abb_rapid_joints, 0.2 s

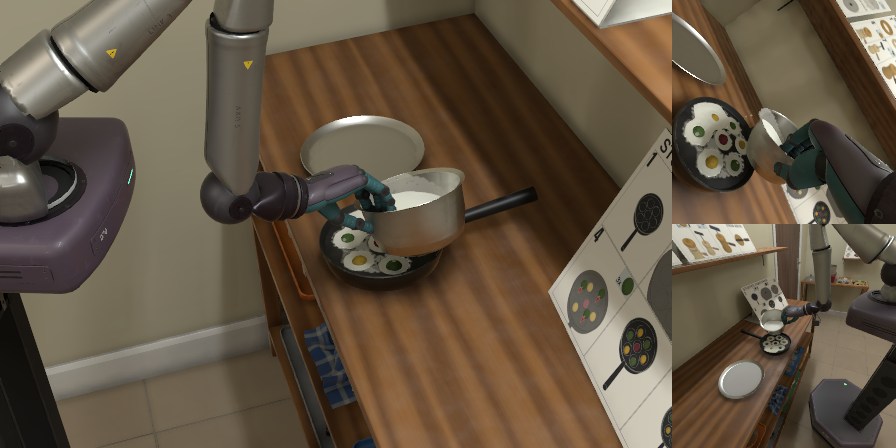R joints -25 61 -4 130 -11 -77 -22, 452 196 135, 56 8 -83, 52 74 42, 0, tips 16 40 124, 22 53 125, 4 53 124, -12 57 121, -26 68 109. Torso joints 821. Camera 619 -1037 1120, -14 77 -62, 99 12 -7
MoveAbsJ [-25.5,60.5,-4.3,130.1,-11.2,-77.3,-22.3], vmax, fine, tool0;
g_MoveTo 0.0;
Set_thumb [15.9,40.1,123.7];
Set_index [22.4,52.7,124.9];
Set_middle [4.3,53.1,124.5];
Set_ring [-11.6,57.2,121.0];
Set_little [-26.4,68.0,109.2];
Set_torso [820.6];

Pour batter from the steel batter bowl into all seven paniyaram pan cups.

MoveAbsJ [-19.7,59.8,-5.3,129.6,-15.2,-76.5,-15.7], vmax, fine, tool0;
g_MoveTo 0.1;
Set_thumb [15.5,70.9,107.6];
Set_index [19.4,34.8,116.1];
Set_middle [4.7,46.1,121.2];
Set_ring [-11.6,53.3,119.0];
Set_little [-27.6,64.3,108.8];
